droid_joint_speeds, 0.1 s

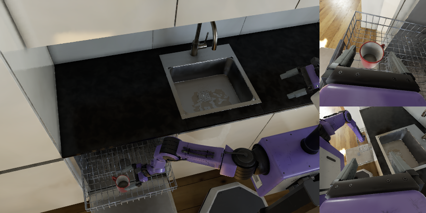R joints 141 71 79 134 123 61 -33, 336 -66 1241, 18 79 -59, 98 -19 5, 94. L joints 77 57 18 77 17 68 151, 295 694 667, 2 85 -52, 100 -2 0, 94. Torso joints 754. Camera -239 711 2191, 52 -18 -83, -26 -97 4

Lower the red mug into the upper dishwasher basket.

[0.00, 0.00, 0.00, 0.00, 0.00, 0.00, 0.00, 0.00, 0.91, 0.29, -0.47, 0.65, -0.26, 0.40, -0.34, 0.00, -0.001]
